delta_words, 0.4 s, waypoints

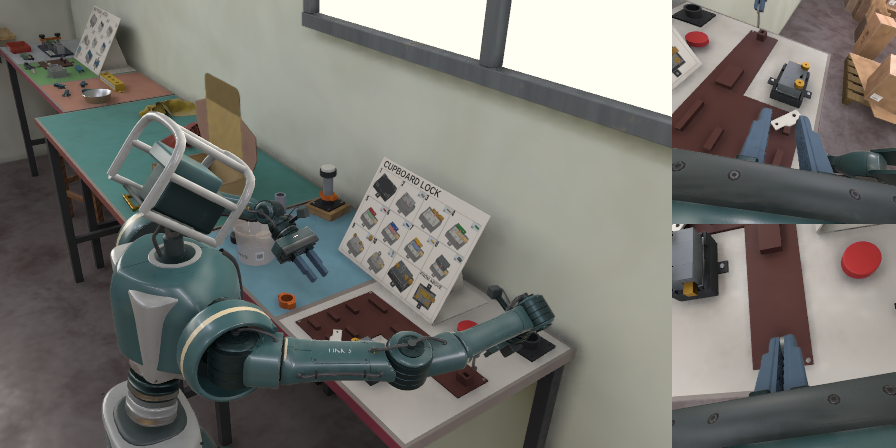R 334 931 1135, -38 82 43, 76 0 65, 3. L -28 869 1344, 61 50 -61, -70 -1 -71, 27. Base. Camera 1024, 1 48 88, 100 -2 0

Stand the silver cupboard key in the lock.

R left 52 up 41 away 7 cw 1 close 3 L right 0 B500500500
